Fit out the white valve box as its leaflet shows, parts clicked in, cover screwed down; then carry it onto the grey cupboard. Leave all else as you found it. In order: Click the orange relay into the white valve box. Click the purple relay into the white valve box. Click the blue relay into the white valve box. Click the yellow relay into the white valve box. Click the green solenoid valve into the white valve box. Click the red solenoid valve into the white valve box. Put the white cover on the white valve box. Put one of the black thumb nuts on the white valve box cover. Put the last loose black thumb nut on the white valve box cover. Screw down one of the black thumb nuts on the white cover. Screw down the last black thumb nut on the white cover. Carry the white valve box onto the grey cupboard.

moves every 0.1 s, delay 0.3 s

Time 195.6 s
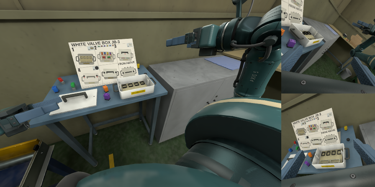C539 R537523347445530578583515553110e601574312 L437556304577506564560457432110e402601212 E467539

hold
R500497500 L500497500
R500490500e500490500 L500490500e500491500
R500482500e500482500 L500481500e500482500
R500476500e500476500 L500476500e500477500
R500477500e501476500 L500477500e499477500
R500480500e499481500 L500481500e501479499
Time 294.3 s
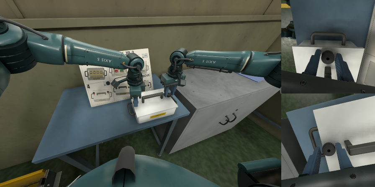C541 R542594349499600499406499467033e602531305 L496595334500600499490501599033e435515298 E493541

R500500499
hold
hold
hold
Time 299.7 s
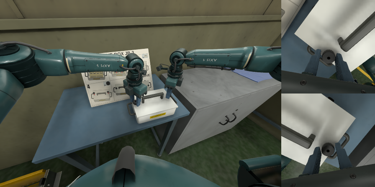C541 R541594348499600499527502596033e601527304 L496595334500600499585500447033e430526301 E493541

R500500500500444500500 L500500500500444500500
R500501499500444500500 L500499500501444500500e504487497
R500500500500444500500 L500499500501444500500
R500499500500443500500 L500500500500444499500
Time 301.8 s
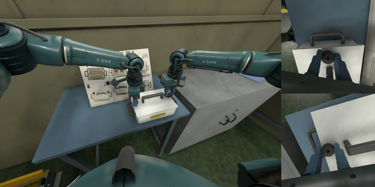C541 R541594348499600499402499482027e602531304 L496594334500600500510500599027e434516298 E493541

R501500500500556500500 L500500499500556501500
R501500500500556500500 L499500499499556500500
R501500500500556500500 L499500499499556500500
R501500500500557500500e498494500 L499500499499556501500
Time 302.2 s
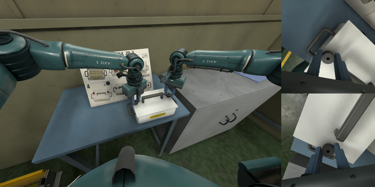C541 R541594348499600499419500559027e602529304 L496594334500600500579500561027e432521299 E493541

R501500500500557500500 L499500499500556501500
R501500500500556500500 L498500499500556501500
R501500500500556500500 L498500499499557501500
R501499500500556500500e499494499 L498500499499556501500
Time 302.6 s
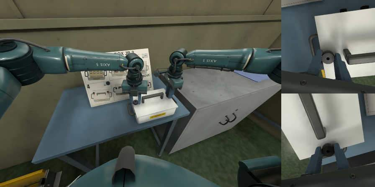C541 R541594348499600499488501599027e602528304 L497594334501600500599499484027e430525300 E493541

R501499500500557500500 L498500499500556501500
R501499499500557500500 L497500499500556501500e499501500
R501499499500556500500 L497500499500556501500
R501499499500556500500e498492499 L497500500500556502500
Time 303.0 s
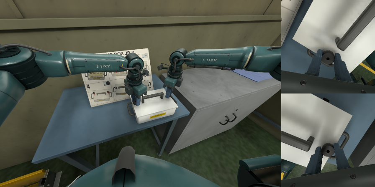C541 R541594348499600499572501570027e601525304 L497594334501600500547499412027e429529301 E493541

R501499499499556500500 L497500500500556502500
R501499499499557500500 L497500500500556501500
R501499499500557500500 L497500500500556501500
R501499499500556500500 L497500500500556501500
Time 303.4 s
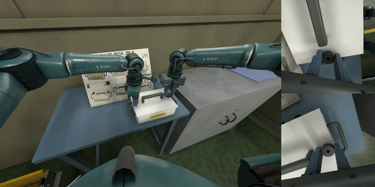C541 R541594348499600499600501505027e600524304 L497594334500600500477500403027e429529301 E493541

R501499499500556500500e498493499 L497500501500556501500
R501499499500556500500 L498500501500556501500
R500499500500556500500 L498500501500556501500
R500499500500556500500e497492499 L498500501500556501500
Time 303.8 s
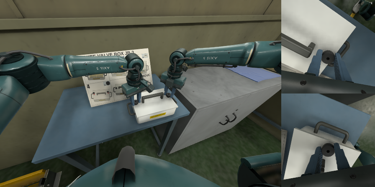C541 R541594348499600499565500424027e599521304 L497594333501600500409501459027e428532301 E493541

R500499500500553500515 L498500501500552501514
R501499500500534500506 L499500501500534501506
R500499500500513500500
hold
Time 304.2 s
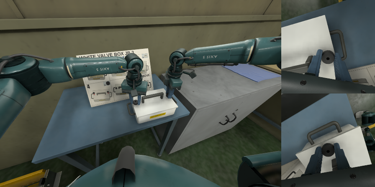C541 R541594348499600499499499400027e598519304 L496595333501600500404501529027e428534301 E493541

hold
R500500500
hold
hold
R500500500500477500500 L500500500500478500500
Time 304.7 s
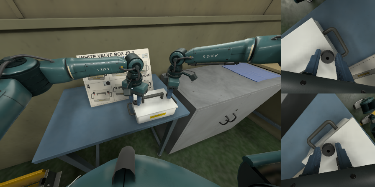C541 R542594348499600499479499402033e598518303 L496595334500600500412500547033e428535302 E493541

R500500500500455500500 L500500500500455500500
R500500499500445500500e503505500 L500500500500444500500
R500500500500444500500 L500500500500444500500e500494499
R500500500500444500500 L500500500501444500500
R500500500500444500500 L500500500501444500500
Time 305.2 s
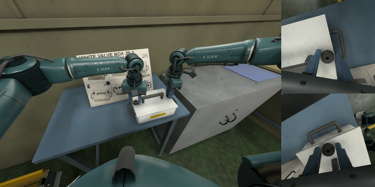C541 R542594348499600499520499402033e599519303 L496595334500600500400500508033e428534302 E493541

R500500500500443500500 L500500500500444500500
R500500500500443500500e501504501 L500499500500444500500
R500501500500444500500 L500500500501443500500
R500500500500444500500 L500500500501443500500e501493499
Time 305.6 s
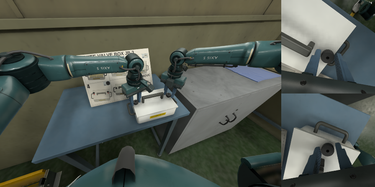C541 R541594348499600499590500457033e600522304 L496594334500600500433499425033e429532301 E493541

R500500500500444500500 L500500500501444499500
R500500500500444500500 L500499500501444499500
R500500500500444500500e501503500 L500500500500444500500
R500500500500444500500 L500500500500444500500
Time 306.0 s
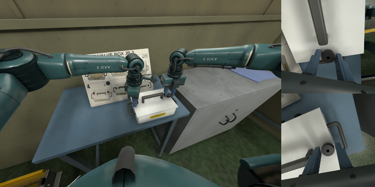C541 R541594348499600499593501537033e601525304 L496594334500600500509500400033e429529301 E493541

R500500500500444500500 L500500500500444500500e503491499
R500500500500444500500 L500500500501444500500
R500500500500444500500 L500500500501444500500
R500500500500444500500 L500500499500444500500
